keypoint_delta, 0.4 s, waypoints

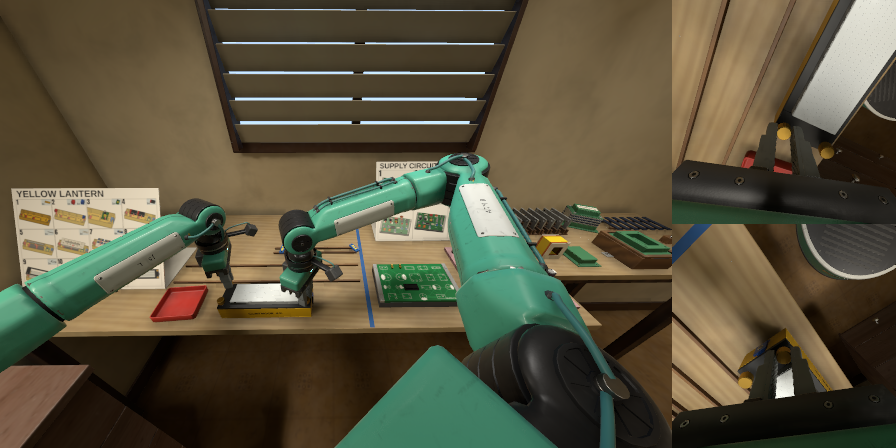R -77 477 367, 0 100 0, -42 0 -91, 17. L -295 476 421, 0 100 1, 29 1 -96, 16. Base. Camera 547, 0 56 83, 100 0 0

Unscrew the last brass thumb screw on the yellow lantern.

R500500499480500519521500483 L500500500528500499473500499
